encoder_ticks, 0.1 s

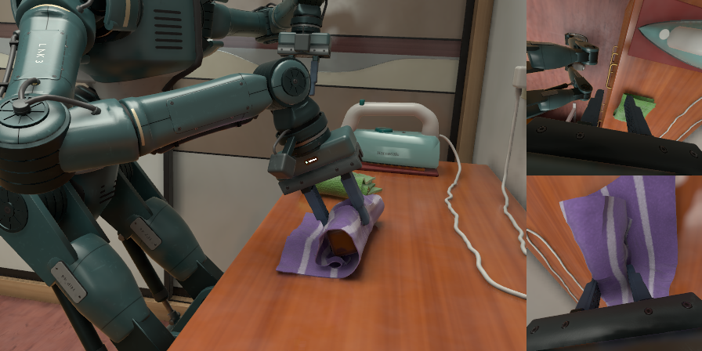R joints 32 53 -39 118 -129 77 -44, 472 -223 761, 44 20 -88, -90 3 -44, 39. L joints 85 75 -70 137 104 -92 -25, 305 239 897, 2 -17 -99, 100 4 1, 35. Torso joints 266. Base. Camera 546 -934 993, -26 94 -24, 96 27 4
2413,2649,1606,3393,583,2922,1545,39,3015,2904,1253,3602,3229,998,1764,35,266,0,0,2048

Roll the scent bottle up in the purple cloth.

2312,2693,1620,3449,435,2754,1562,29,3015,2902,1253,3601,3229,997,1765,35,266,0,0,2048
